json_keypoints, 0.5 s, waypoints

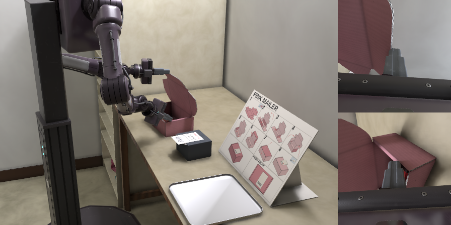R 376 -107 90, 80 21 -56, -54 -14 -83, 0. L 428 15 272, 96 -28 -7, 7 -1 100, 0. Base. Camera -399 -1618 827, 42 82 -38, 89 -46 0
{"right": {"points": [279.9, -131.6, 156.9, 381.6, -105.1, 98.2, 370.8, -107.9, 81.6]}, "left": {"points": [312.5, 48.1, 280.8, 428.2, 14.7, 282.3, 426.8, 15.0, 262.3]}, "base": [0.0, 0.0, 0.000]}

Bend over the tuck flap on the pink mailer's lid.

{"right": {"points": [281.2, -131.4, 154.8, 382.0, -105.0, 94.3, 370.2, -108.2, 76.9]}, "left": {"points": [307.6, 47.3, 230.4, 423.5, 13.8, 230.2, 421.0, 14.6, 205.4]}, "base": [0.4, -0.2, 0.000]}
